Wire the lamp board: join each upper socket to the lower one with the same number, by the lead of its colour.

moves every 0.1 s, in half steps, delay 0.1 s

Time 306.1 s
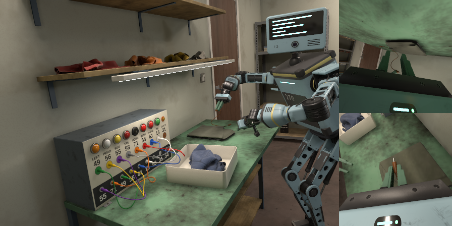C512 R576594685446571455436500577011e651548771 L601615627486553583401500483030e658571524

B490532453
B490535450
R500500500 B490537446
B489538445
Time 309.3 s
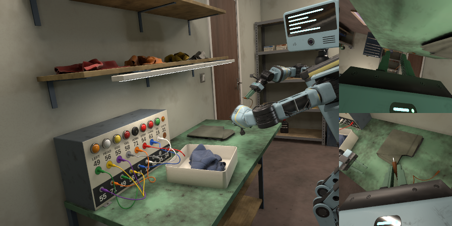C512 R627577686423563490486500599011e739542723 L613616636549553569418500558030e603573524

R444466390495480521500e434500487 L462510470501520498500
R444458390494478523500e430504482 L461502469500522500500
R447462389493478522500e428508478 L464504471500520500500
R449460390493480522500e426512474 L465508476500516500500
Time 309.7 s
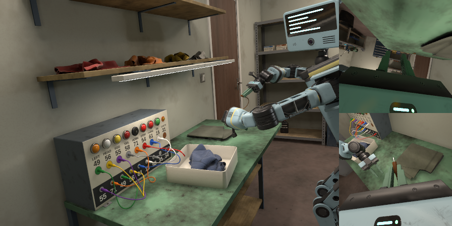C512 R615569663417550475471500596011e724543719 L605618629559553561428500569030e603575526

R449442390493480522500e424498466 L471510483500512500500
R452424393492480519500 L477512487500510500500
R459406407494484515500 L486510493500506500500
R467406427496490509500 L494516498
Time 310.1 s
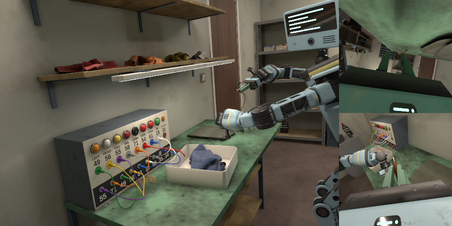C512 R604554640416537461458500591011e709540711 L600620626563553557433500575030e603576530

R478404454498494506500e470448470 L499512504500502500500
R491416477e489448478 L506512506
R497430493e498456484 L509510508
R499438497499500502500e502464489 L508502510
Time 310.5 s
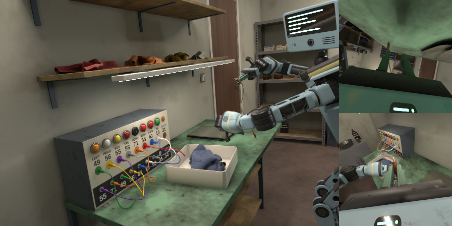C512 R601535634416534459456499590011e705529706 L601622628564553556434500575030e603577532

R499468502e505480496 L508512506
R499478502e501488496 L506504506
R500498500 L504504505
R500510500 L503502502
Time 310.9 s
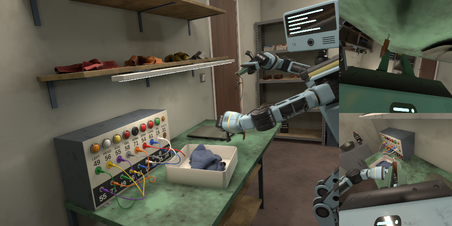C512 R601530634416534459456500590011e705527705 L602624629564553556434500575030e603578532

R502514501
R502514501
R500512500
R499512502
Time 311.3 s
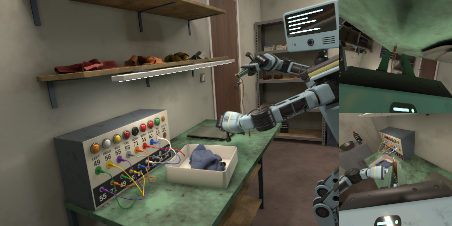C512 R601533634416534459456500590011e705528705 L602624629564553556434500575030e603578532

R500512500
R500512500
R500510500
R500510500
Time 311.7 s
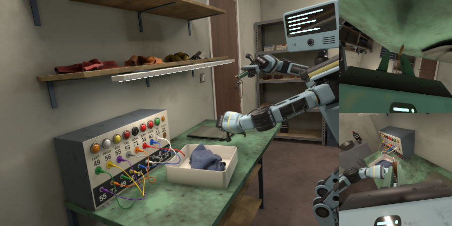C512 R601536634416534459456500590011e705530706 L602624629564553556434500575030e603578532

R500512500
R500512500
hold
hold
